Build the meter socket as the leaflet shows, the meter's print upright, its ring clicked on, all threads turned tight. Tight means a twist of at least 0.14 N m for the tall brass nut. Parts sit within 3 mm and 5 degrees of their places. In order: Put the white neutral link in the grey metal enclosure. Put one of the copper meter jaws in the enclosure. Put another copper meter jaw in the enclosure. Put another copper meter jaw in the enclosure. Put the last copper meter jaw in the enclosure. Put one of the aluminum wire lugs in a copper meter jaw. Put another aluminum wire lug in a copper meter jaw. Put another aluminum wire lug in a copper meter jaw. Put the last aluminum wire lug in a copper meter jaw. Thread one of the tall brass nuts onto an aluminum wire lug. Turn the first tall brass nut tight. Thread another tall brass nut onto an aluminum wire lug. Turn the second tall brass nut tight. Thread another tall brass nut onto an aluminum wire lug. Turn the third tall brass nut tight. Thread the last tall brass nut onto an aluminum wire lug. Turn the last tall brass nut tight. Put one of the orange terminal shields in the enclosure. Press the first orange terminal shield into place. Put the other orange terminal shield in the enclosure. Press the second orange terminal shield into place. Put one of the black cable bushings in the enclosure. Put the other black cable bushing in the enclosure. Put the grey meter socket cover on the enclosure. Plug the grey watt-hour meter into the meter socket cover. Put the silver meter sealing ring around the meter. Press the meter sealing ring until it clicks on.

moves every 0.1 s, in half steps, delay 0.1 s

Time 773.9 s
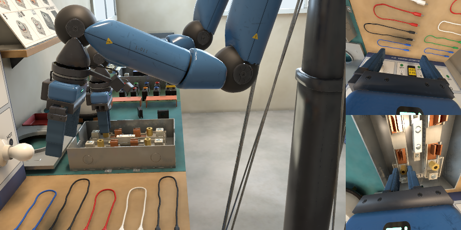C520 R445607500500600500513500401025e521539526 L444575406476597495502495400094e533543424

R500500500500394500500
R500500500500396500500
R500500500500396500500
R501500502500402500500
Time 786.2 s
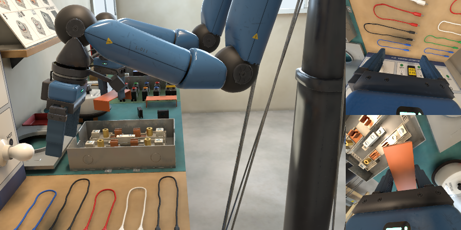C520 R449587517500600500408500539057e527542533 L444575406476597495502495400094e533543424

R473528401500466500500
R471536408500466500500
R474542424498468501500
R478546446498472501500
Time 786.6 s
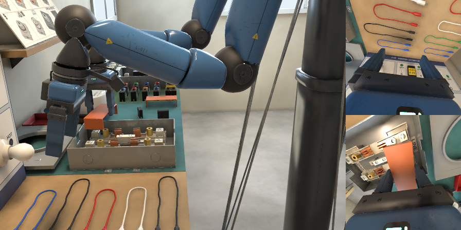C520 R444593498501600501401500517057e519538524 L444575406476597495502495400094e533543424

R487542468498480501500
R493534488498488501500
R497522499
R501510502
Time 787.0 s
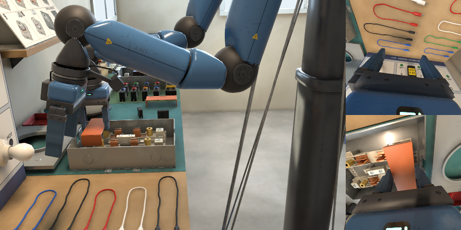C520 R441602490500600500400500500057e514535520 L444575406476597495502495400094e533543424

R500504500
hold
R500500500
hold
hold
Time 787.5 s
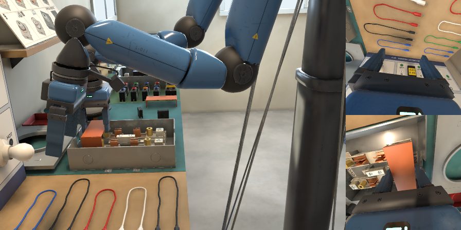C520 R441603490500600500400500500057e514535520 L444575406476597495502495400094e533543424

hold
R501502502500498500500
R503506501
R502512499
R502518499
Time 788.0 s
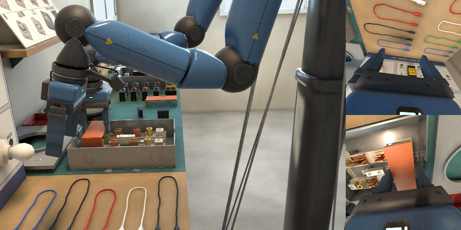C520 R441605490500600500400500500057e514535520 L444575406476597495502495400094e533543424

R500518500
R500514500
R500508500
R500502500
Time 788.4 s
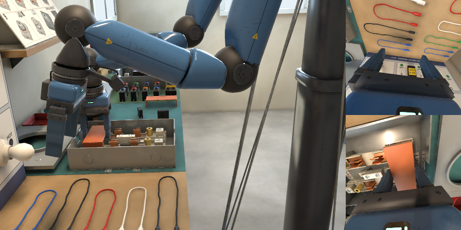C520 R441608490500600500400500500057e514535520 L444575406476597495502495400094e533543424

hold
hold
R500502500500500500510
hold
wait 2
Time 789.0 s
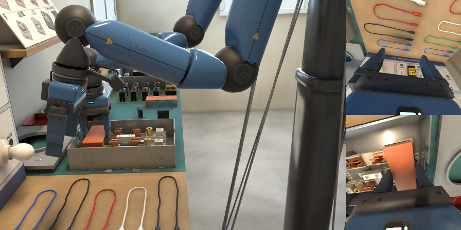C520 R441608490500600500400500500061e514535520 L444575406476597495502495400094e533543424

R500498500
R500490500
R502482499
R502480499
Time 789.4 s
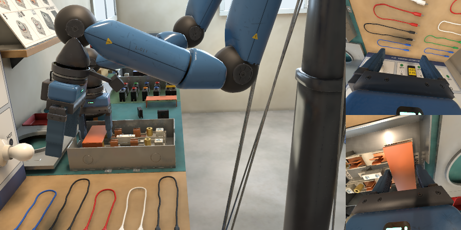C520 R441608490500600500400500500067e514535520 L444575406476597495502495400094e533543424

R500482500
R500488500
hold
hold
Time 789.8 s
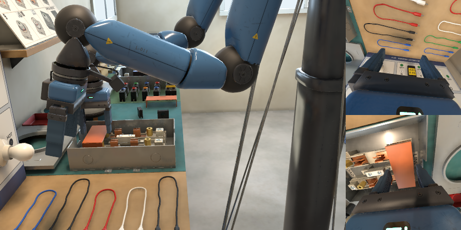C520 R441604490500600500400500500067e514535520 L444575406476597495502495400094e533543424

R500500500500500500473
hold
hold
hold
hold
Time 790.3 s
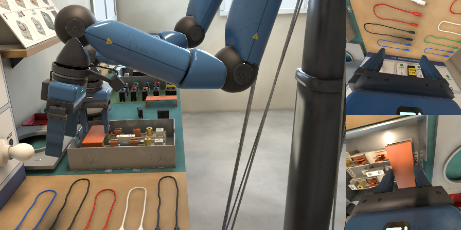C520 R441604490500600500400500500046e514535520 L444575406476597495502495400094e533543424

hold
hold
R500504500
R500508500
R500508500
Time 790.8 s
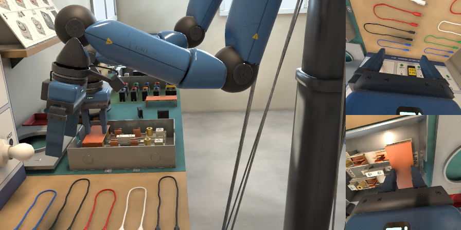C520 R441604490500600500400500500040e514535520 L444575406476597495502495400094e533543424

R500506500
hold
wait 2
R500512500
R501518502
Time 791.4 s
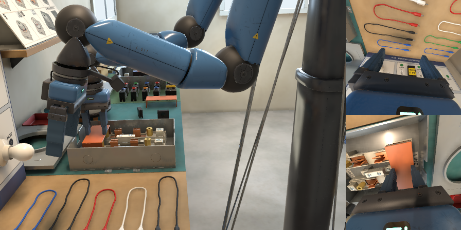C520 R441605490500600500400500500040e514535520 L444575406476597495502495400094e533543424

R501524502
R501530502
hold
hold
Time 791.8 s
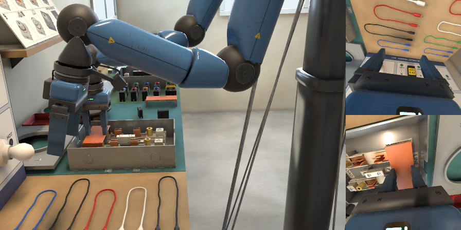C520 R441605490500600500400500500040e513534520 L445574406476597495502495400094e533543424

R500522500
R500514500
R500508500
R500506500
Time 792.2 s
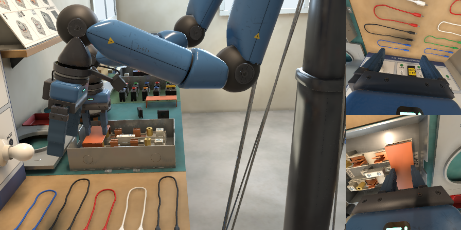C520 R441605490500600500400500500040e513535520 L445575406476597495502495400094e533543424

R500504500
hold
hold
R501488502500498500500
R504472509500494500532
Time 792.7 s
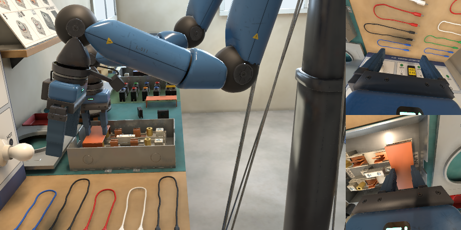C520 R441605490500600500400500500040e514535520 L444575406476597495502495400094e532543424

R509466529500486500500
R519470548500478500500
R528480570500470500500
R535490587500466500500
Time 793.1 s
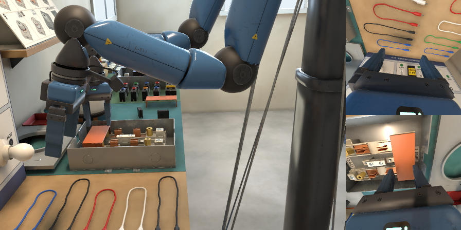C520 R442600494500600500400500492050e518538524 L444575405476597495502495400094e532543424

R536500595500464500500
R537506597500464500500
R538510599502464499500
R538512599502464499500
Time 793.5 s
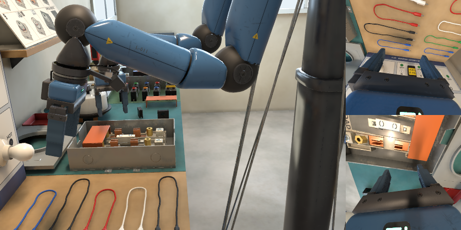C520 R451598517499600499407499463072e530543532 L444575406476597495502495400094e532543424

R540512598502464499500
R540512598502464499500
R540512598502462499500
R538512599500462500500
